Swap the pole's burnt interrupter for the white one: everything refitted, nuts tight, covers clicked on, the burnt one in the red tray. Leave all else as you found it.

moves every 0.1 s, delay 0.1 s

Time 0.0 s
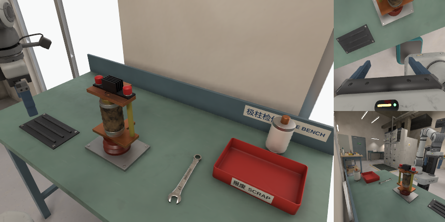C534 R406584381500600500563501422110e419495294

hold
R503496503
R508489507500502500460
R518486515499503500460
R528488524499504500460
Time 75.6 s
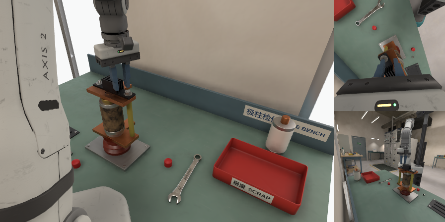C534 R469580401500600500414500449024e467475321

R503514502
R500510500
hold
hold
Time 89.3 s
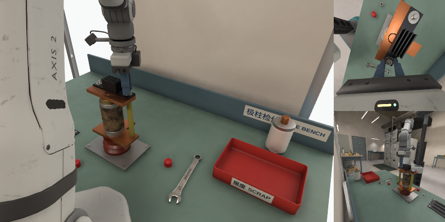C534 R471585403500600500514500599024e468477325

R500500500500558500500
R500500500500558500500
R500500500500558500500
R499500500500558499500
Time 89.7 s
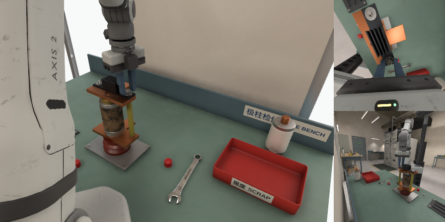C534 R471585403500600500581500558024e468477325

R500499500500558499500
R500500500500558500500
R500500500501558500500
R500500499501558500500
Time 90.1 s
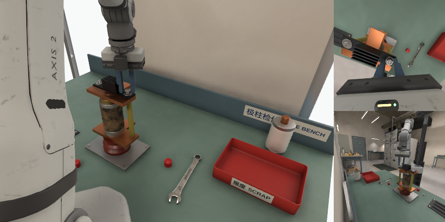C534 R471585403500600500598500482024e468477325

R500499500500558500500
R500500500500558500500
R500500500500558500500
R500500499500558499500
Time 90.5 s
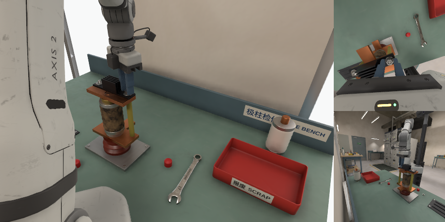C534 R471585403500600500555500416024e468477325

R500499500500558500500
R500500500500558500500
R500500500500558500500
R500500500500558499500
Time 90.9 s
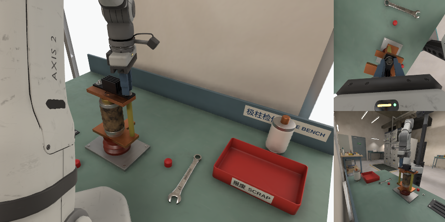C534 R471585403500600500478500403024e468477325

R500500500500558499500
R500500500500546500500
R500500500500525500500
hold
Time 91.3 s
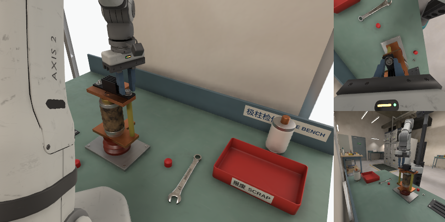C534 R471585403500600500420500440024e468477325

hold
R500500500501499500476
hold
R500499500500500500500
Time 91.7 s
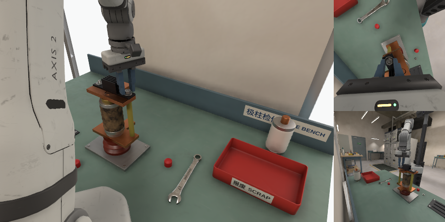C534 R471585403500600500419500441018e468477325

hold
hold
hold
R500499500500488500500
R500499500500466500500
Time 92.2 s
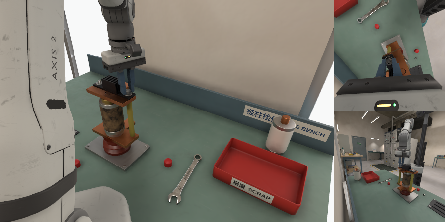C534 R471585403500600500419500442016e468477325

R500499500500449500500
R500499500500443500500
R500499500500442500500
R500499500499442501500
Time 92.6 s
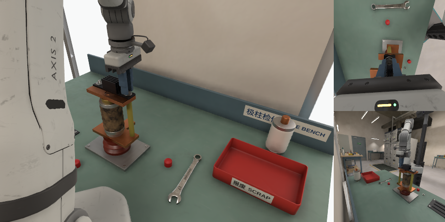C534 R471585403500600500465500406016e468477325

R500499500499442501500
R500499500500442500500
R500499500500442500500
R500499500500442500500
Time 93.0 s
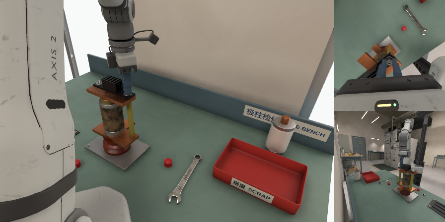C534 R471585403500600500544500410016e468477325

R500499500500442500500
R500499501500442500500
R500499501499442500500
R500499501499442501500
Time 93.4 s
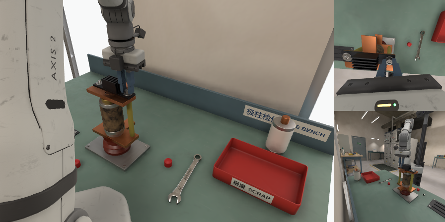C534 R471585403500600500595500469016e468477324

R500499501500442501500
R500499501500442501500
R499499501500442500500
R499499501500442500500
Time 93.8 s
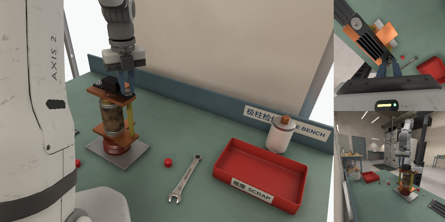C534 R471585403500600500588500547016e468477325

R499499501500442501500
R499499500500442501500
R499499500500442501500
R499499500500442501500
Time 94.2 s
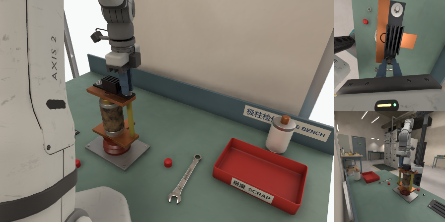C534 R471585403500600500527500596016e468477325

R499499500500442501500
R499499500500442501500
R499499500500442501500
R499499500499442500500
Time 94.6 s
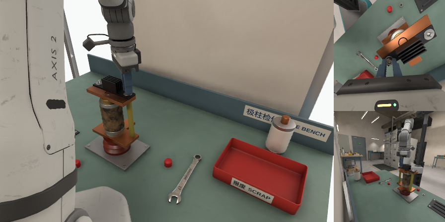C534 R471585403500600500449500586016e468477324

R499499500499454500500
R499499500500475500500
hold
hold
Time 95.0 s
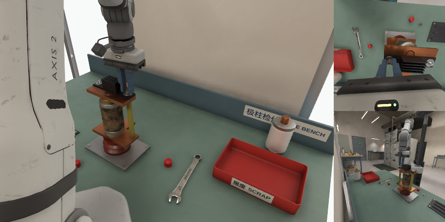C534 R471585403501600500409500541016e468477325

hold
R499499499500501501510
R499499499500501501508
hold
hold
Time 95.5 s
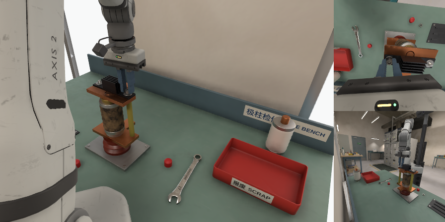C534 R471585403500600500409500541017e468477324

R500500500
hold
R501500500500512500500
R500500500500533499500
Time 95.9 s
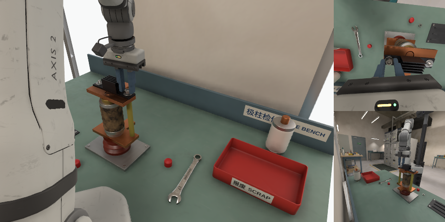C534 R471585403500600500409500541024e468477324

R500500500500551499500
R500500500500557500500
R500500500500558500500
R500500500500558500500
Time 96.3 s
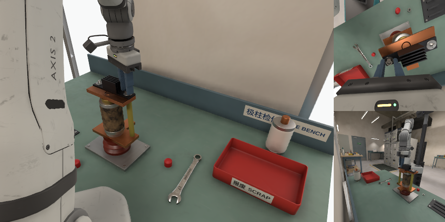C534 R471585403500600500447500585024e468477324

R500500500500558500500
R500500500500558500500
R500500500500558499500
R500500500500558499500
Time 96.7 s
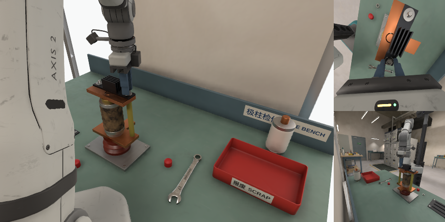C534 R471585403500600500524500597024e468477325

R500500500500558499500
R500499499500558500500
R500499500500558500500
R500500500501558500500
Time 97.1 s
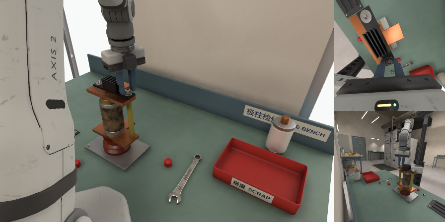C534 R471585403500600500587500550024e468477325

R500500500500558500500
R500500500500558500500
R500500500500558500500
R500500500500558499500
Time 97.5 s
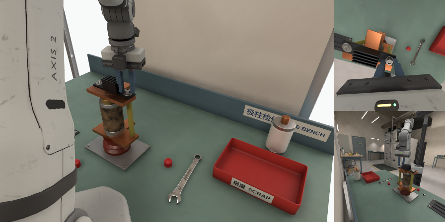C534 R471585403500600500596500472024e468477325

R500499500500558499500
R500500500500558500500
R500500500501558500500
R500500500501558500500
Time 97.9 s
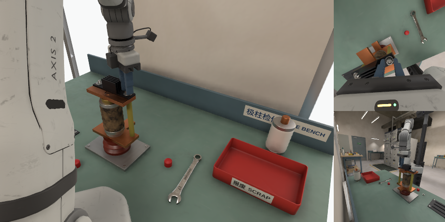C534 R471585403500600500546500411024e468477325

R500499500500558499500
R500500500500558500500
R500500500500558500500
R500500499500558500500
